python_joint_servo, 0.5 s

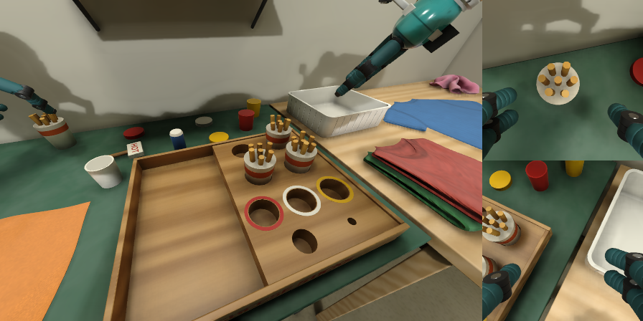R joints 53 99 -60 115 -87 39 -88, 460 -370 168, 46 26 -85, 50 -87 0, 79, tips 0 -49 146, 12 48 147, -12 48 147. L joints 68 51 -52 64 -109 60 -82, 679 297 121, 48 -14 -87, -27 -96 0, 85, tips 0 52 145, 12 -51 146, -12 -50 147. Torso joints 485. Base. Head -20 40. Camera 188 -29 271, 72 -26 -64, -34 -94 0
right.servo_j([0.931, 1.728, -1.049, 2.003, -1.516, 0.678, -1.544])
right.gripper.move(0.079)
right.move_thumb(0.000, -0.049, 0.146)
right.move_index(0.012, 0.048, 0.147)
right.move_middle(-0.012, 0.048, 0.147)
left.servo_j([1.179, 0.891, -0.916, 1.112, -1.898, 1.039, -1.424])
left.gripper.move(0.085)
left.move_thumb(0.000, 0.052, 0.145)
left.move_index(0.012, -0.051, 0.146)
left.move_middle(-0.012, -0.050, 0.147)
torso.move(0.485)
base.move(0.000, 0.000, 0.000)
head.move(-0.350, 0.700)

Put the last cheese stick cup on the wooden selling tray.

right.servo_j([0.931, 1.728, -1.049, 2.002, -1.515, 0.677, -1.546])
right.gripper.move(0.080)
right.move_thumb(0.000, -0.048, 0.146)
right.move_index(0.012, 0.047, 0.147)
right.move_middle(-0.012, 0.047, 0.147)
left.servo_j([1.188, 0.872, -0.918, 1.065, -1.901, 1.027, -1.439])
left.gripper.move(0.086)
left.move_middle(-0.012, -0.051, 0.147)
